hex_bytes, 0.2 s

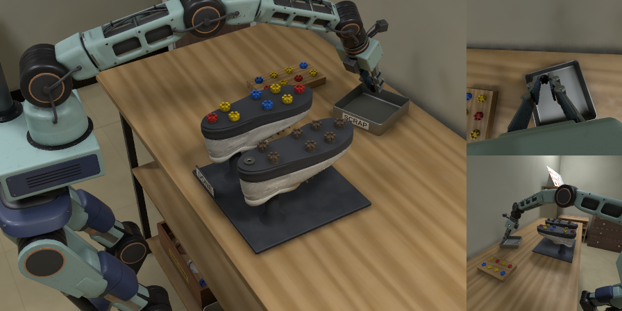R 318 971 1528, 34 86 37, 73 0 -68, 22. Base. Camera 1044, -3 62 79, 100 6 0

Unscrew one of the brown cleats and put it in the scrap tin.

7A37F68C08348087DDFF8800800800
